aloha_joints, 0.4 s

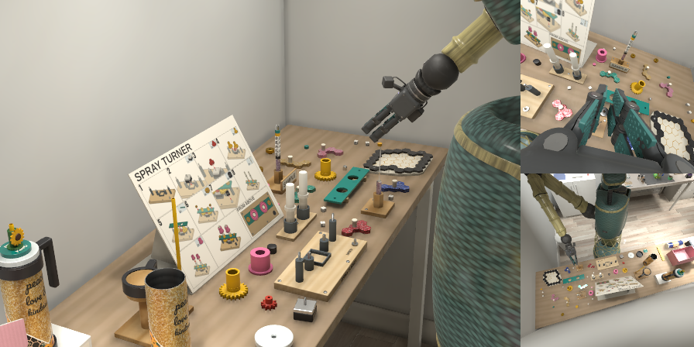R joints 161 32 12 135 50 9 86, 648 -177 230, 57 36 -73, 53 -85 0, 13. Torso joints 553. Base. Camera -673 1050 926, 76 -50 -41, -56 -83 -3
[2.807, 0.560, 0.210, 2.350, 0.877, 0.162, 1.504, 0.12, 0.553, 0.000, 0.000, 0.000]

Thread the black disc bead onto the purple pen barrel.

[2.785, 0.583, 0.224, 2.354, 0.863, 0.185, 1.502, 0.00, 0.553, 0.000, 0.000, 0.000]
